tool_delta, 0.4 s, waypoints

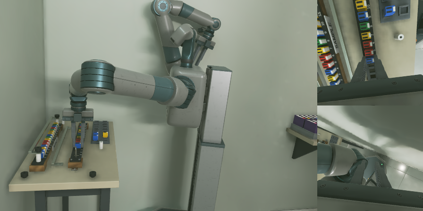R 238 129 1644, -32 94 8, 86 26 43, 30. L -327 498 1100, 0 100 0, 98 0 20, 24. Base. Camera 545, 2 25 97, 100 -9 0

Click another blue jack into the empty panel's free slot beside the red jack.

R499501500500500500500 L499500496500500500513 B500500500
